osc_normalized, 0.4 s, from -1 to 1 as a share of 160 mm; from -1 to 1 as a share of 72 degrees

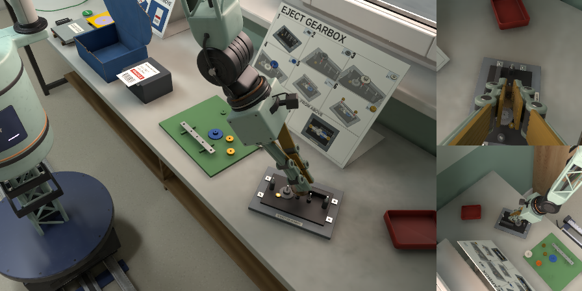R 765 487 89, 51 26 -82, 45 -89 0, 11. Camera 1051 0 757, -53 44 -72, 64 77 0

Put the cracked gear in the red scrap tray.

[0.107, 0.073, 0.134, -0.001, -0.002, -0.090, 0.92]
